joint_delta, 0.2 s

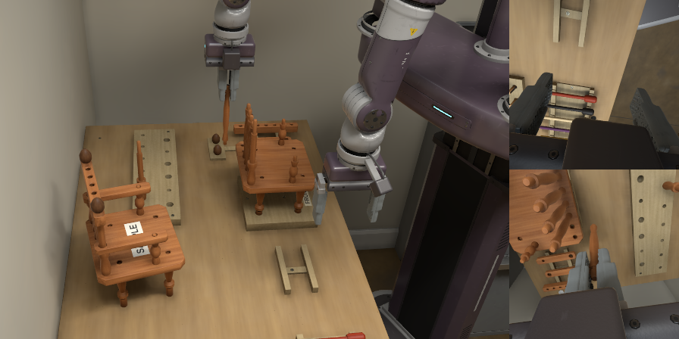R joints 14 19 29 105 0 26 -79, 400 -272 274, 1 -1 -100, 91 -41 1, 11. L joints -19 27 33 108 1 11 -96, 361 83 204, 0 0 -100, -91 42 0, 90. Torso joints 872. Base. Camera 970 667 925, -45 -65 -61, -84 53 6

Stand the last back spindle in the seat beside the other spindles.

R494461527560502460504489 L500501500499499500501500 B500500500
